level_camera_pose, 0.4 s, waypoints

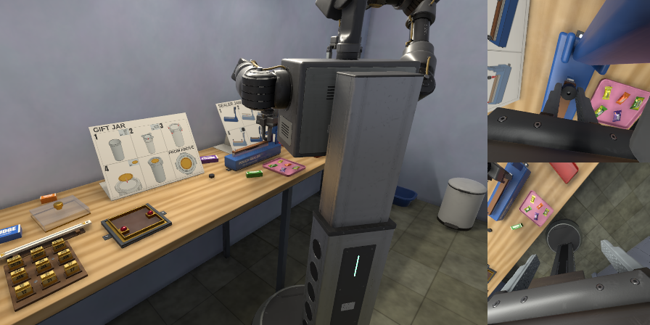R 405 86 1203, 0 100 0, 98 0 18, 110. L 124 459 1426, -1 100 0, 75 0 -66, 25. Base. Camera 563, 0 39 92, 100 -1 0
R601521551500600500598500518110 L531615606499600500575500434025 B500500500

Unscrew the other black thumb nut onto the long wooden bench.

L531615606500600500599500483040
